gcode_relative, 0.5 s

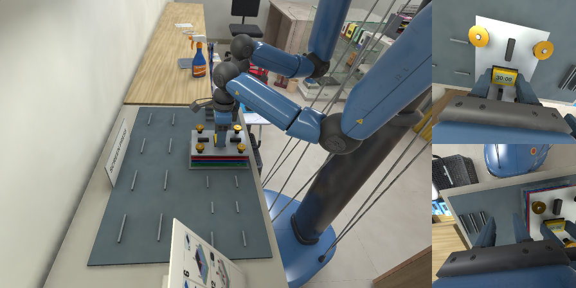R 334 -147 128, 0 0 -100, -3 100 0, 37. L 392 -18 95, 0 0 -100, 1 -100 0, 53. Base. Camera 470 555 593, -9 -73 -68, -100 6 6

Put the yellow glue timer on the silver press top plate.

T2 G91 G1 X-0.3 Y1.3 Z11.1 A0.0 B0.0 C0.0 S55.0
